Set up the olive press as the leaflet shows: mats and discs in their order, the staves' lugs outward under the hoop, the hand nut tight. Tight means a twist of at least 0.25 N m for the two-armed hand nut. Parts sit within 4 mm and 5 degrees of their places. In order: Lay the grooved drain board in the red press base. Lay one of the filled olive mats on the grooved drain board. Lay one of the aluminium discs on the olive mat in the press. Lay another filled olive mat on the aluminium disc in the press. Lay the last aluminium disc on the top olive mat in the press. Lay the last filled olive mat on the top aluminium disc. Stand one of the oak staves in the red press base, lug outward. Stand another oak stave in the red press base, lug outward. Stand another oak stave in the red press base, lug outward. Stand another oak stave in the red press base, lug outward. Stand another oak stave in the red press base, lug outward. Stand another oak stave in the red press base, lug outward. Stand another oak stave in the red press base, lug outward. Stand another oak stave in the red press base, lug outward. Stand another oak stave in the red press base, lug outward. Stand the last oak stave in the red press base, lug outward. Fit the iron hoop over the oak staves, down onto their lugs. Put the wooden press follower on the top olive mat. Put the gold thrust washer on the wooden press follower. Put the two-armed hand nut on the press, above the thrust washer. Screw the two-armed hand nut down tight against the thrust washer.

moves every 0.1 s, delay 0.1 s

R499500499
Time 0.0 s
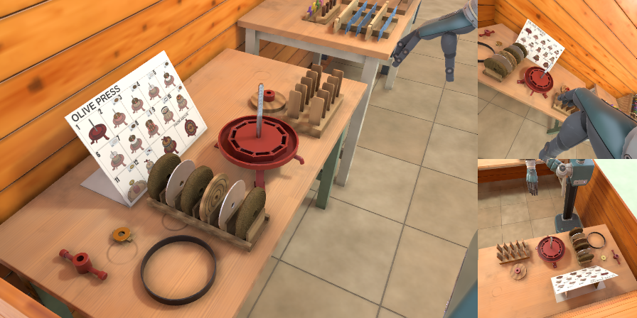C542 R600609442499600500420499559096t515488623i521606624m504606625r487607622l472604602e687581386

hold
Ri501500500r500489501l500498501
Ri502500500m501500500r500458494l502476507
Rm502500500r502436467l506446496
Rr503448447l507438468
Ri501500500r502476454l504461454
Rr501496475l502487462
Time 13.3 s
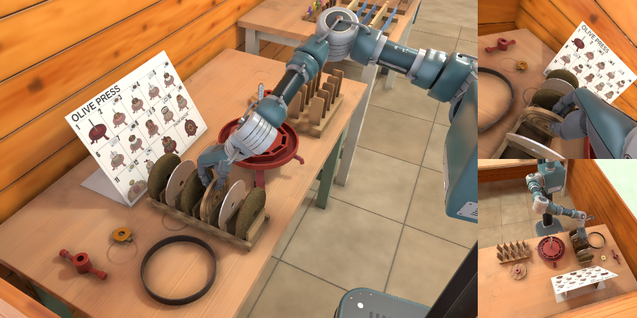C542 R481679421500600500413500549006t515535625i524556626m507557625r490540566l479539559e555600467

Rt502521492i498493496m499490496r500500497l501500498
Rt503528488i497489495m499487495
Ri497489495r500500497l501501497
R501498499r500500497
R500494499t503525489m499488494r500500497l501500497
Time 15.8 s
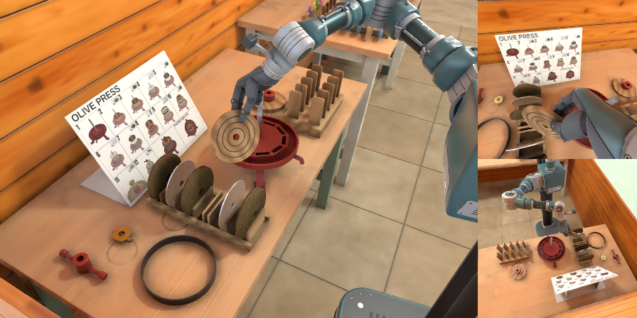C542 R500642449470579447455537581002t515538624i523556625m505555625r490542556l478542551e593595503

R513486517486509499500
R513487518485509498500
R513487519485509498500
R513488519485508498500t502524490r500501500
R513489519485507497500
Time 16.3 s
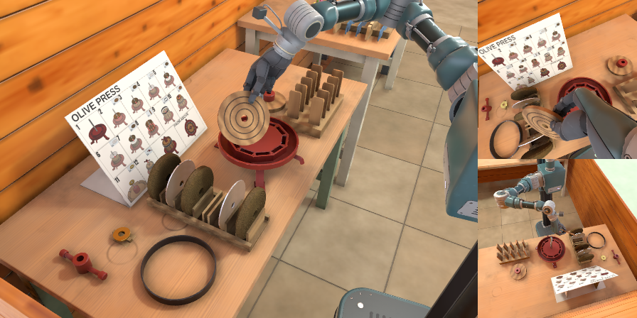C542 R506635458463565434467557575002t515538624i523556625m505555625r490542556l478542551e607598509

R512489519485507497500
R512490519485507497500
R512492520484506496500
R511494520484506496500
R510496520484505496500
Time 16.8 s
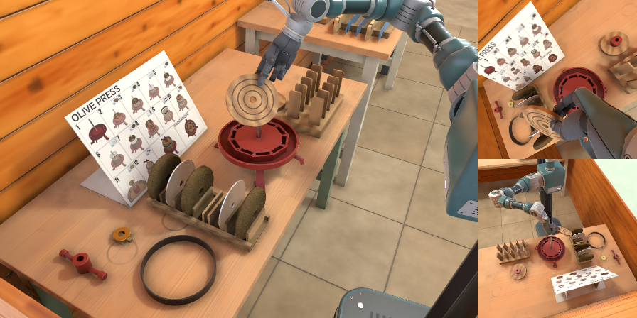C542 R512630469457545422480580557002t515538624i523556625m505555625r490543556l478542551e618603512

R509498520484505496500e517506503
R509500521484504496500
R508502521484504496500
R507506521484503496500
R506507520484503496500
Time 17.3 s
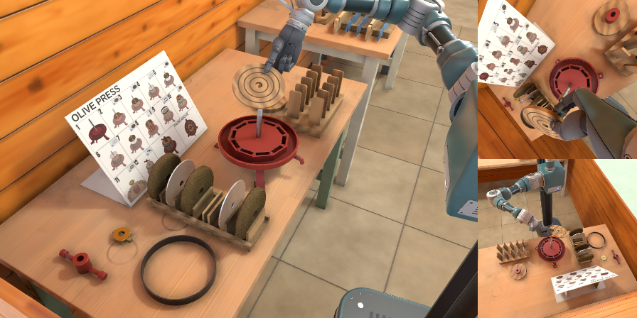C542 R516629479453526416489593535002t515538624i523556625m505555625r490543556l478542551e624607513

R506509520483502495500
R505509519484502495500
R504509517485501496500
R504508514487501496500
R503506510491500497500
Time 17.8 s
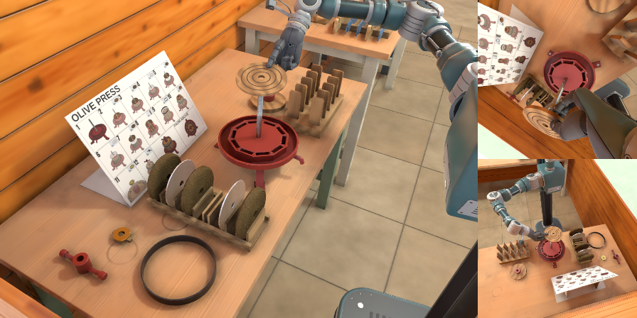C542 R519633490451505413497600507002t515538624i523556625m505555625r490543556l478542551e625612513

R502503505495500498500
R501501501
R501500499499500500500
hold
hold
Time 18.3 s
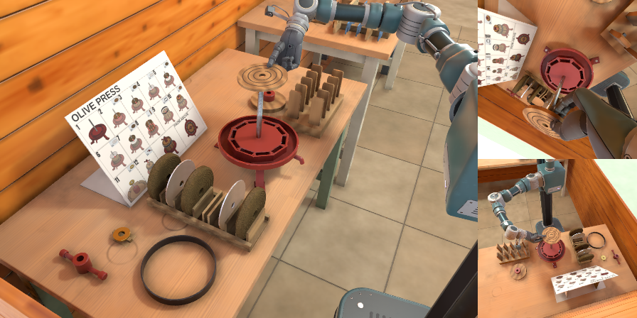C542 R519635492451500413500600500002t515538624i523556625m505555625r490543556l478542551e624612513

R500503499500500502500
R500507500500500504500
R500512501499500505500
R500516501499500505500
R500519500t501524490i499489496m500486493
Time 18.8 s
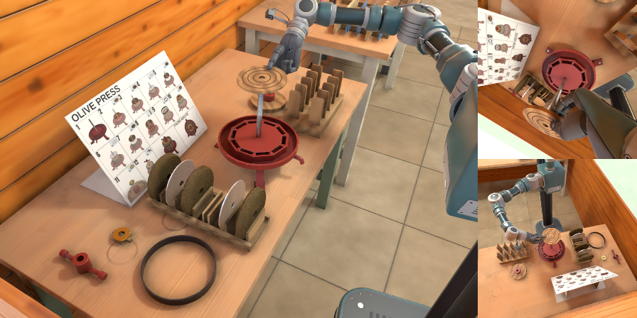C542 R519638493452496413495600499002t515538624i523556625m505555625r490543556l478542551e625615513

R501522499
R501529498502501500500e498503501
R501537498504500499500
R501542498505500498500i498492497
R501546499505500497500
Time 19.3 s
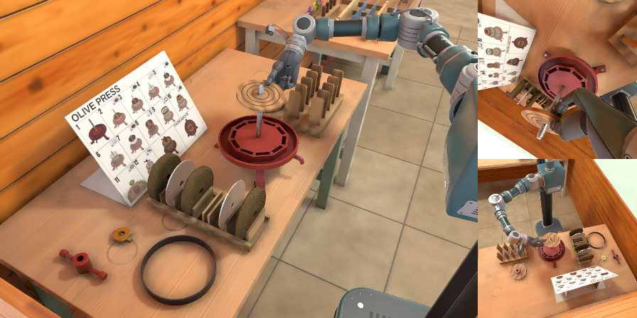C542 R519654493452499413494600502002t515537624i524554625m510555625r490543556l478542551e624618513

R501545498506500497500
R501542498507500496500t501519493i499494498m496488494
R501532498509500494500t500507498i500498499m498496498
R501521498512501491500t500499500i500501500m501500500
R501510499514501490500t500499500i500501500m501501500
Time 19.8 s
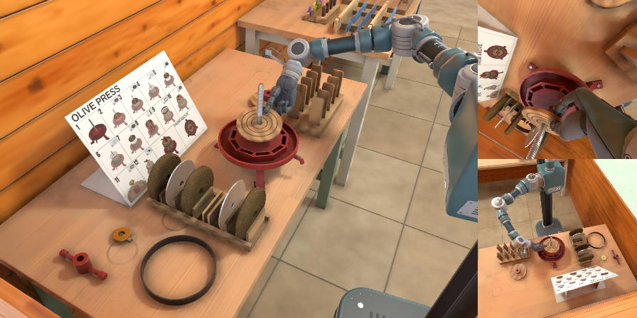C542 R519676493452514413502599515004t515536625i524555625m508555625r490543556l478542551e620621513

R502505499515501489500t500499500i500502500m501502500
R503503501515501489500t500498500i500502500m500502500
R504502504514501490500t500496500i500505500m500505500r500499501l500499501e491486500
R507500510512501492500t500497500m499505500r500498504l500500503
R509498514510500494500m498503500r500499503l500499503
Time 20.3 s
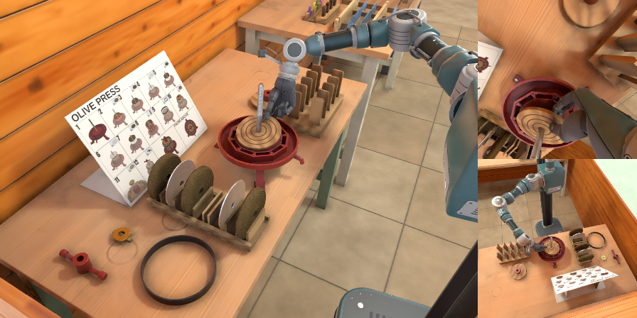C542 R521680496456546422522589540014t515532625i524561625m509561625r490542557l478541552e617614513

R509499513507500496500m498501500r500499507l501499506
R506499509505500498500m498500500
hold
R501499500501500499500r500500502l500500502
Rr500500502
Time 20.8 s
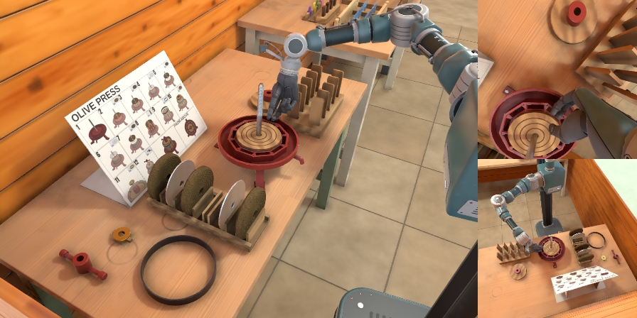C542 R523680500459553426526585546015t515532625i524562625m507562625r490541564l478540558e617613513

hold
R501498499t500501499l501499501
R502494501502500500500
R502489502504500499500t500498500i500502500m500502500
R503484500507498499500t500492500i500508500m500508500
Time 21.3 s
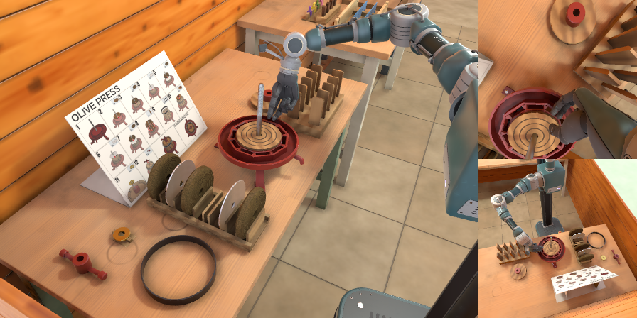C542 R524679501459555427526584548014t515533624i524562625m507562625r490541566l479539560e618612513

R503482495509497499500t500489500i500510500m500510500
R503483486512495501500
R503487477513492503500
R502492469513490504500
R501495465513490505500
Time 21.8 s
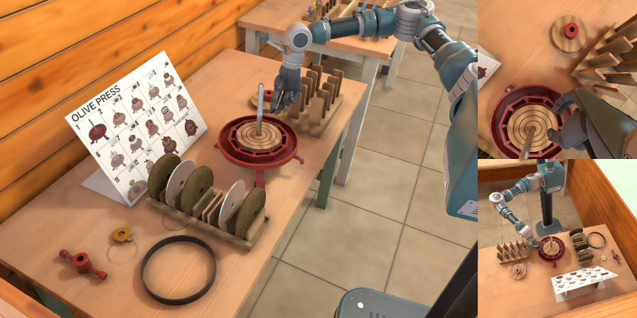C542 R525672494465569436518572567035t515522624i524572625m507572625r490541566l479539560e620609513

R501497463513490505500
R501496463512489505500e492493498
R500496463512488505500e488491497
R499496464512488504500
R498496464512488504500
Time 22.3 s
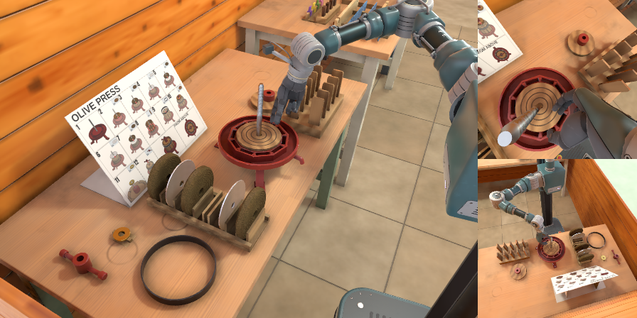C542 R525671475471580447498555584035t515521624i524572625m507572625r490541566l479539560e615605512

R497496465511488504500
R496496465511487503500
R495497465511487503500
R493497465511487503500e470490488
R492497466511487502500
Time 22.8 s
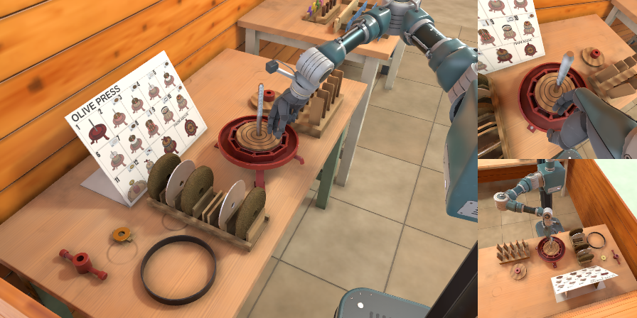C542 R523669460476587457477538590035t515521624i524572625m507572625r490541566l479539560e601601508

R491497466511487502500
R491497467510486501500
R490497467510486501500
R490498467510486501500e468489477
R489498466510486500500
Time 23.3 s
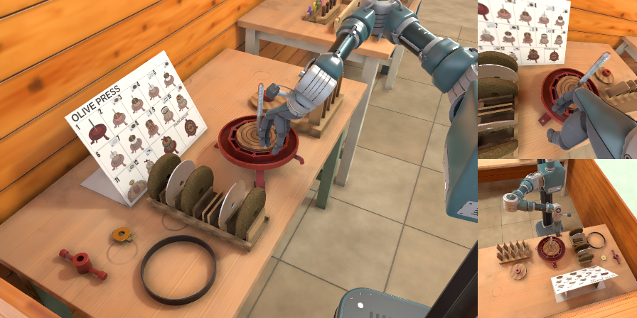C542 R517668442484594471452518586035t515521624i524572625m507572625r490541566l479539560e583597498

R489497467510485500500
R490496467509485500500
R491496467509485499500
R490496467509486499500
R490497467509486498500e477491470
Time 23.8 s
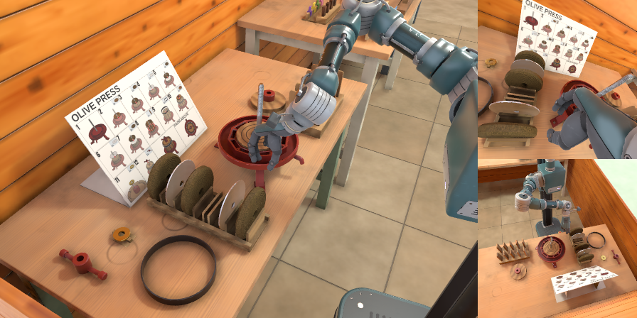C542 R511667426492598485431506572035t515521624i524572625m507572625r490541566l479539560e569593484

R490498467508485498500e480491471
R491499467508485498500
R492500470507486498500
R492501474506488498500
R494502481505492498500
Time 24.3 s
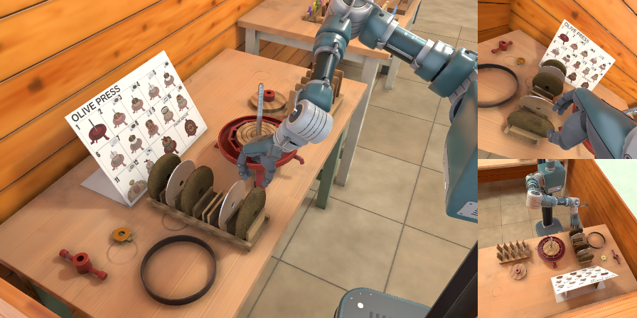C542 R506667411499600497415500553035t515521624i524572625m507572625r490541566l479539560e559590470

R497501487503495499500
R499500493501497500500
R500500497500499500500
hold
hold
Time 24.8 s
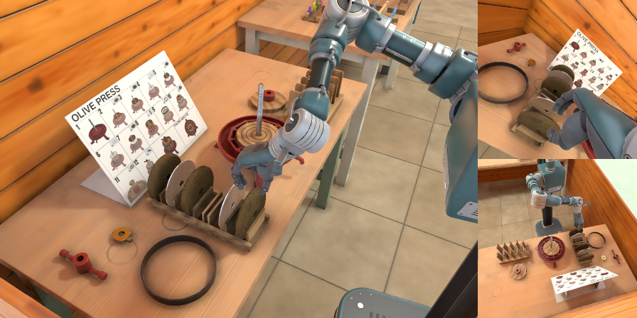C542 R505667408500600500413500549035t515521624i524572625m507572625r490541566l479539560e557590467

R500502500
R500505500
R501511500
R501516499e497507499
R501520499e496509498
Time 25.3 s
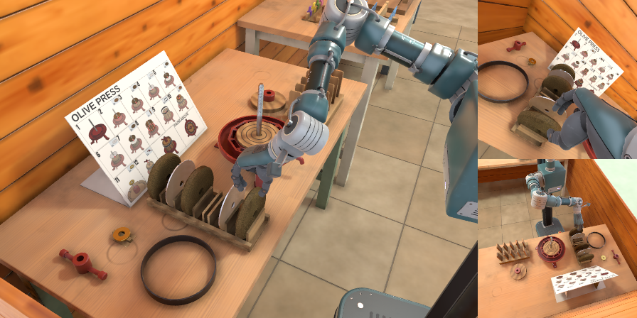C542 R505671408500600500413500549035t515521624i524572625m507572625r490541566l479539560e557593467

R501520499e496511499
R501516499e497509500
R501510499
R501505499
hold
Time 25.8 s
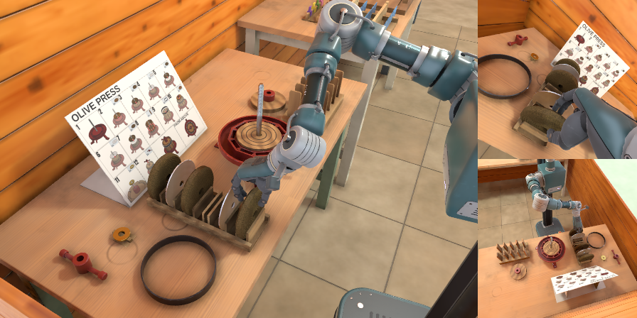C542 R505679408500600500413500549035t515521624i524572625m507572625r490541566l479539560e555596466

hold
Rt500503500i500498500m500497500
Rt500505500i500495500m500495500
hold
Rt500504500i500495500m500495500
Rt500503500i500495500m500495500
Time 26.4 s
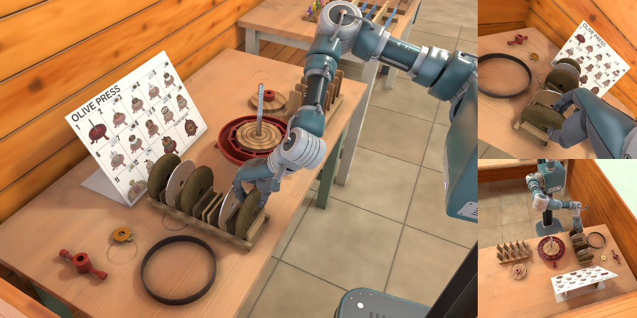C542 R505679408500600500413500549026t515526624i524567625m507567625r490541566l479539560e555596466

Rt500503500m500495500
Rt500503500i500495500m500495500
Rt500504500i500495500m499500500
Rt500501500i499499500m499499500
Rt501510497i499496498m499495497r500500499l500500499
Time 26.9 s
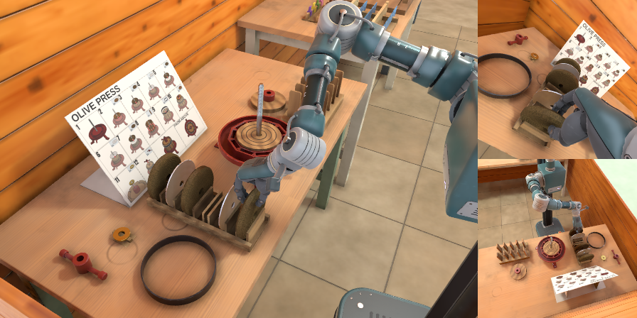C542 R505679408500600500413500549019t515529624i524563626m506563625r490541566l479539560e555596466

Rt502519494i498492497m500490496r500500497l500500497
Rt503525491i498488496m500487495l501500497
Ri498488496r500500497
R501499498i498487496m499487495r500500497l501501497
R501494498
R501487499i498488496r500500497
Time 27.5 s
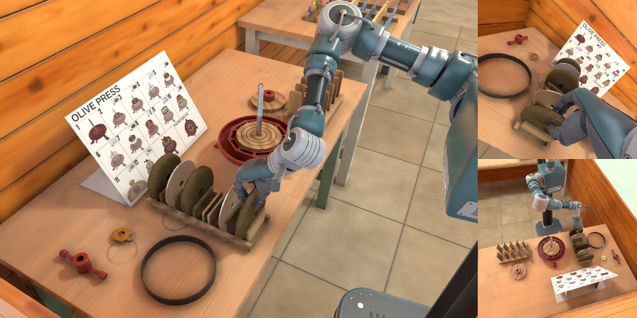C542 R505679408500600500413500549016t515530624i524562625m506562625r490540561l479540555e555596466

R500475500t502524491r500500497l500500498
R501466501499501501500
R503464505497503502500r500501497l500500498e512481510
R505466510495505502500e515483515
R508473515492508503500e518490522
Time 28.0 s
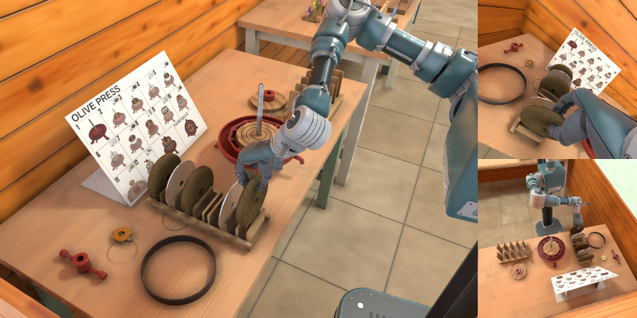C542 R506663410498600496415500552016t515530624i523562625m506562625r490541558l479540552e560588471

R509480519490511504500r500501499l500501499e520497528
R511486521489512504500e521501529
R511487522489512503500e523502529
R511488522488512503500r499501499l500501499e525503529
R510488522488512503500
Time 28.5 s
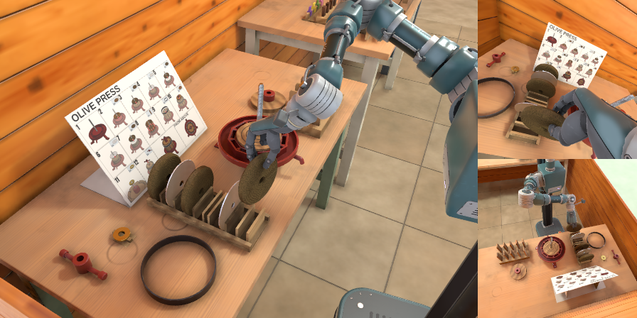C542 R511655421488597478427507568016t515530624i523562625m506562625r490542557l478541551e572588486

R509488522488511503500
R509489523488511502500
R508490523487511501500
R507490523487511501500
R506490523487511500500e531508521
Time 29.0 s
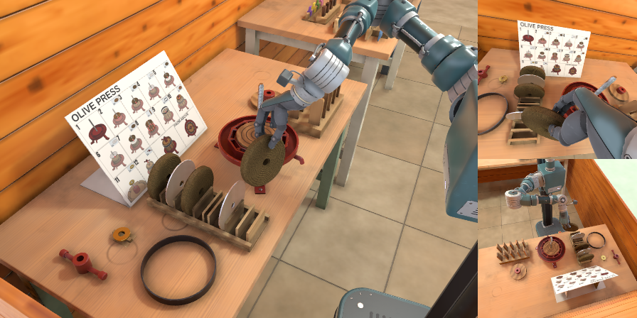C542 R515650433478589460442521579016t515530624i523562625m506562625r490542556l478542551e588592499

R506490524486511500500e532508519
R506490524486510500500e533509518
R507491524486510500500
R506491523486510499500
R506491523486509499500
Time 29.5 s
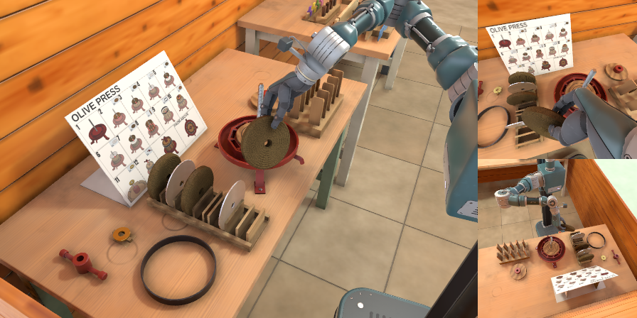C542 R518645445469577444457542580016t515530624i523562625m506562625r490542556l478542551e604597508

R506491523485509498500
R507491524485509498500
R507491524485508498500
R506491523485508498500
R506491523484507497500
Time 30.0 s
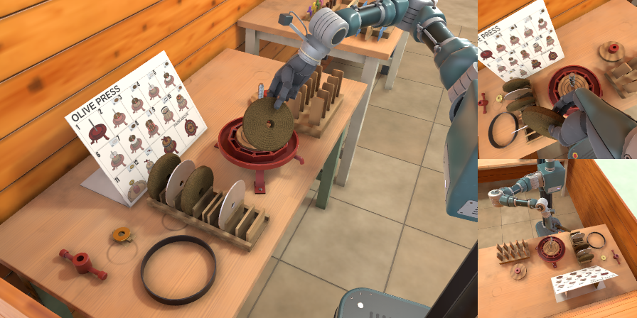C542 R521640459461559429472566570016t515530624i523562625m506562625r490542556l478542551e619603512

R506490523484507497500
R506491523484506497500
R506491523484506497500
R505492523484505496500t501524492r500501500
R504492523484505496500
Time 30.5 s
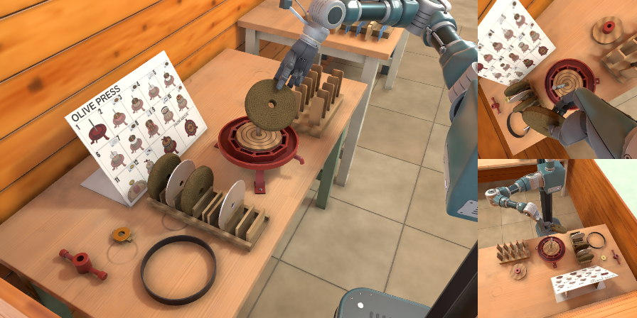C542 R523635471456539419483585550016t514530624i523561625m506562625r490543556l478542551e629607513

R502493523484504496500
R500494523484504496500
R498496522484503495500e500501500
R497497522484503495500e497500500
R495498522483502496500
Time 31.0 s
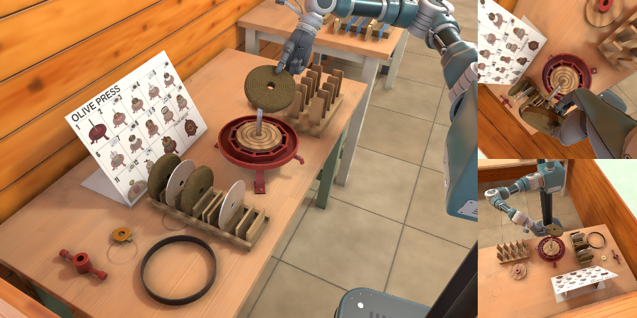C542 R523632483453520414492596527016t514530624i523561625m506562625r490543556l478542551e630608513

R494501522483502495500
R493502520485502496500
R493502516487501496500
R495502510491500498500
R497501506494500499500
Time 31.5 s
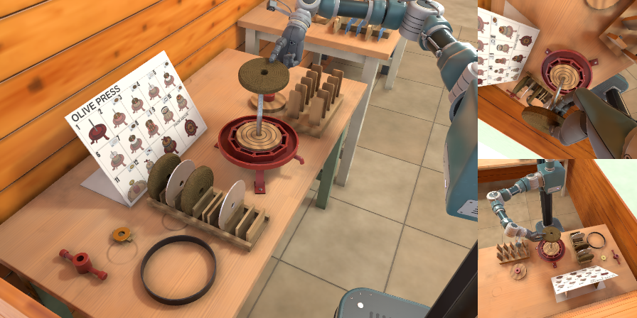C542 R519632493452502413499600502016t514530624i523561625m506562625r490543556l478542551e624610513

R499500502
hold
Rt503525491
hold
hold
R501503498498501500500
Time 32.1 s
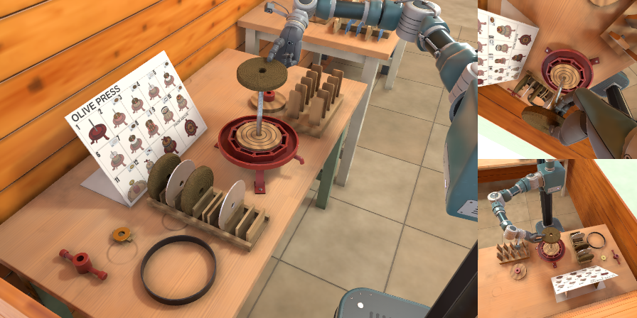C542 R519633494452500412500600500016t514530624i523561625m506562625r490543556l478542551e623611513

R501507498495501501500
R501513498493500501500
R500516498493500502500
R500519498495500501500
R501519498497500501500
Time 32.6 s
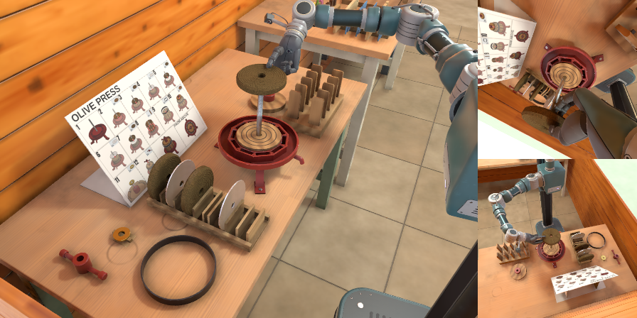C542 R518641493451491413498600490016t514530624i523561625m506562625r490543556l478542551e623614513

R502520498
R502522498501500500500
R501529499502501498500e496504500
R501537498504500498500e494506499
R500543499505500498500e491508499
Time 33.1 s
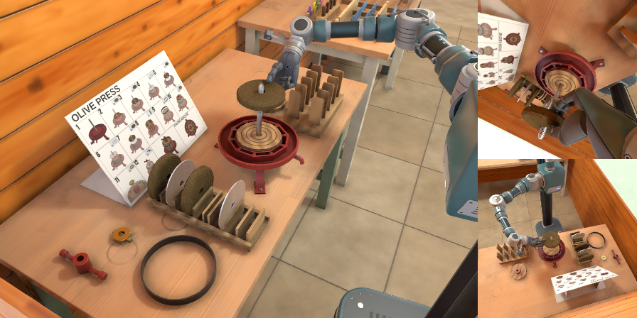C542 R519657493451495413500600494016t514530624i523561625m506562625r490543556l478542551e622617513

R501546498506500497500t502519493i499492497m499491496
R501542498508500496500t501507498i500497499m500497499
R502534498509500495500t500499500i500501500m500501500
R502522498512500494500t500499500i500501500
R502511498515500493500t500498500i500502500m500502500
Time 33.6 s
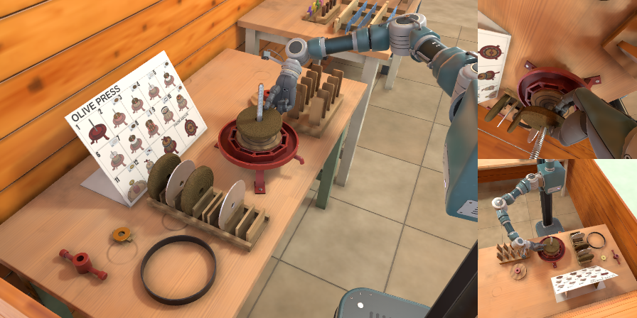C542 R519676493451514414509599511020t514528624i524563625m506564626r490543556l478542551e619620513

R501503499517500492500t500498500i500502500m500502500
R502501499517499492500t500496500i500505500m500505499r500499501l500499501
R503500501516499492500t501497500r500500503
R505500505515500493500m500505500r500498506l501498505
R507500511513500494500t501500500i500501500m500505501r500499503l501499504e498488499
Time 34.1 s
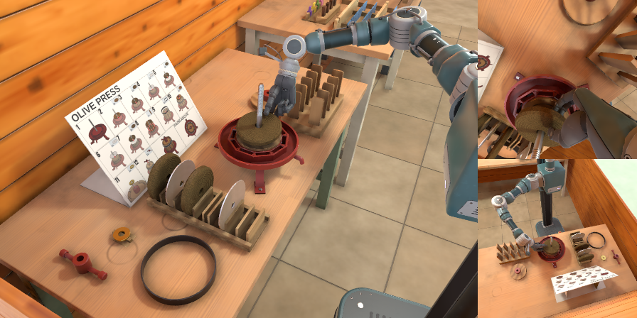C542 R520677495455541421521591536029t514525624i524568625m506569625r490542559l478540552e617614513

R508498514511500495500m500502500r500497504l501498504
R508497512507500496500m500499500r500499505l501498503
R506499508504500497500l501499503
R503499504502500499500m500498500r500500502
R501499500r500500501
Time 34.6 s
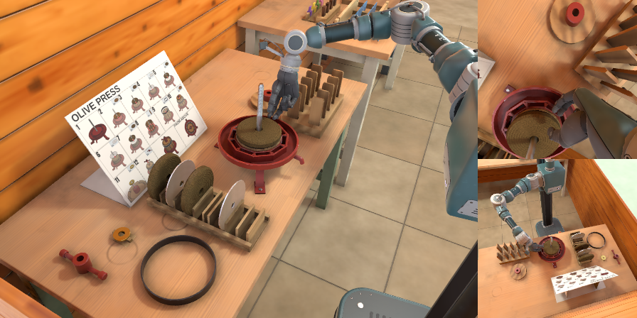C542 R523678501458553426526585546029t515525624i524569625m506569625r490540565l479538558e617611513

Rl500501501
hold
R501499499
R502495501502500499500l500500501
R503489502504500498500t500503500i500498500m500497500
R503483500507498499500t500505500i500495500m500495500
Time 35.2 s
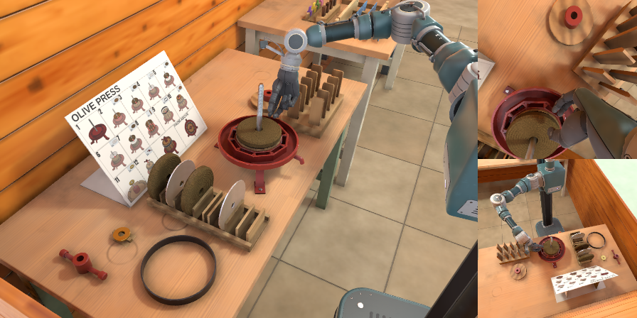C542 R524675501459556428528583549026t515526624i524568625m506567625r490540566l479539560e618610513

R503480495510496500500m500495500
R503481486512494501500t500501500i500499500m500499500
R502485476513493503500t501507498i500497499m500497499r500500499l500500499
R501490469513491504500t500501500i500499500m500499500r500500501l501500500
R501494465513490505500t501505499i500497500m500497499r500500499
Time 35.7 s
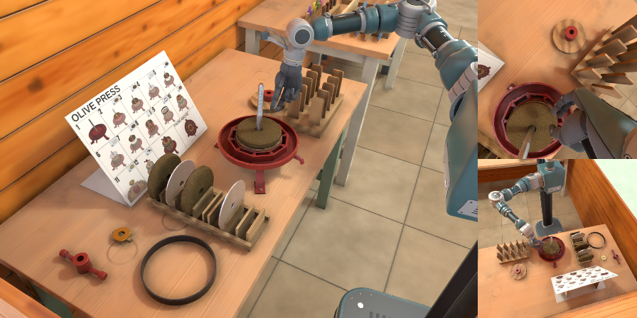C542 R525668493465569436519572567015t515533623i524563625m506563625r490540566l479539559e620606513

R501496463513489505500t501510497i499495499m500495498r500501498l500501498e497494499
R501497463512488505500t500499500i500500501m500500501r500501500l499500500e493492498
R500497464512488505500t499496501i500501500m500502501r500500501l500500501e489492497
R498498464512488505500l500500501e484494496
R497498465512488504500i500501500e481493495
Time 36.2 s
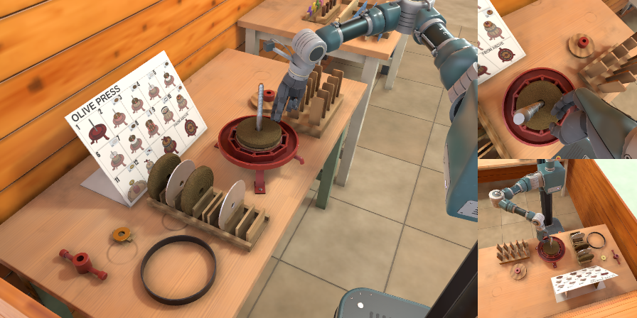C542 R524668474471580448495553585016t515532624i524562625m506563625r490540566l479539560e615603511

R495498466512488503500e477493494
R493498466511487503500e473491491
R492499467511487503500
R490498468511487503500
R488499468511487502500
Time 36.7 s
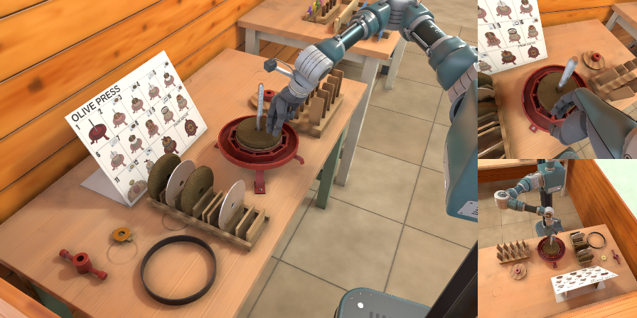C542 R521667459477588459475536590017t515531624i523563625m506563625r490540566l478539559e601598507

R486499469511486502500
R484499470510486502500e468491481
R483498471510486501500
R483498471510486501500
R483499471510486500500
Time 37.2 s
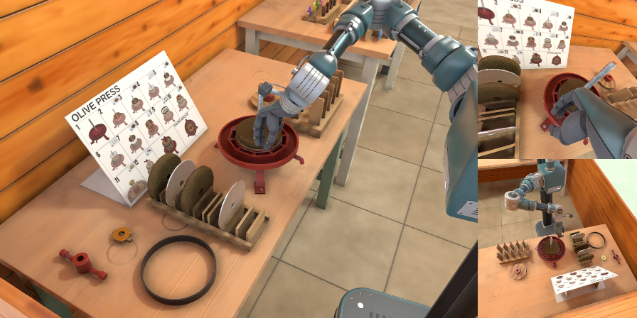C542 R511667443485595473450517585017t515531624i523563625m506563625r490540566l478539559e583594497

R482499471510486500500
R482498471509485500500e474493475
R483498471509485500500e477493476
R483498471509485499500e477494474
R484499471509485498500e478496473
